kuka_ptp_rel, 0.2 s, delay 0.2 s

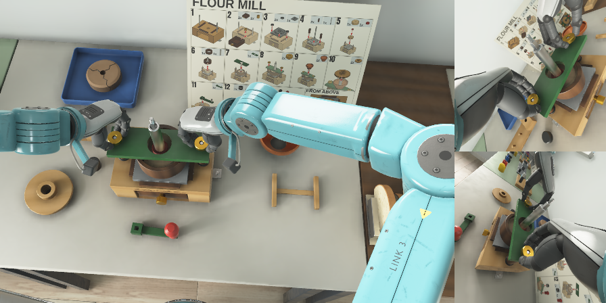R joints 102 31 -118 99 96 -29 -1, 477 -58 168, -1 -1 -100, 42 91 -1, 23, tips 16 27 124, 24 65 125, 6 66 125. L joints 102 40 -117 115 49 -48 69, 477 121 168, 0 0 -100, -91 42 0, 23, tips 15 -28 124, 23 -66 125, 6 -66 125. Torso joints 407. Base. Camera 118 -124 918, 42 1 -91, 6 -100 2

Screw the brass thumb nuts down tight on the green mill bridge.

R: PTP_REL {A1 -1.17, A2 -0.09, A3 2.68, A4 3.77, A5 -13.51, A6 -9.10, A7 22.02}
R: GRIP(7.0)
R: SET_thumb({thumb_x 0.4, thumb_y 1.7, thumb_z -1.0})
R: SET_middle({middle_x 0.0, middle_y -0.8, middle_z -0.9})
L: PTP_REL {A1 4.74, A2 -1.65, A3 -6.09, A4 -3.45, A5 17.80, A6 9.54, A7 -23.40}
L: GRIP(7.1)
L: SET_thumb({thumb_x 0.9, thumb_y -6.6, thumb_z -2.5})
L: SET_index({index_x -0.7, index_y 3.1, index_z -1.5})
L: SET_middle({middle_x -0.2, middle_y 3.0, middle_z -1.8})
SET_torso({t1 -2.5})
